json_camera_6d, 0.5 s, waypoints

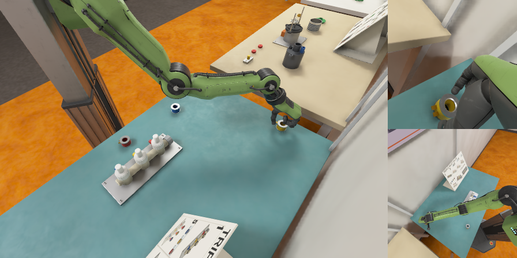R 343 -22 791, 4 63 78, 96 19 -20, 31, tips 15 15 124, 15 79 125, 6 44 74, -10 40 66. Base. Camera 641, -4 -63 -77
{"arm": {"position": [0.343, -0.022, 0.791], "rotation": [0.271, -0.754, 0.598, 0.962, 0.187, -0.199], "gripper": 0.031, "thumb": [0.015, 0.015, 0.124], "index": [0.015, 0.079, 0.125], "middle": [0.006, 0.044, 0.074], "ring": [-0.010, 0.040, 0.066]}, "base": [0.000, 0.000, 0.000]}

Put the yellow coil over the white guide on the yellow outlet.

{"arm": {"position": [0.343, -0.021, 0.791], "rotation": [0.275, -0.754, 0.596, 0.961, 0.190, -0.203], "gripper": 0.018, "thumb": [0.015, 0.023, 0.124], "index": [0.015, 0.068, 0.125], "middle": [0.006, 0.044, 0.074], "ring": [-0.010, 0.040, 0.066]}, "base": [0.000, 0.000, -0.001]}
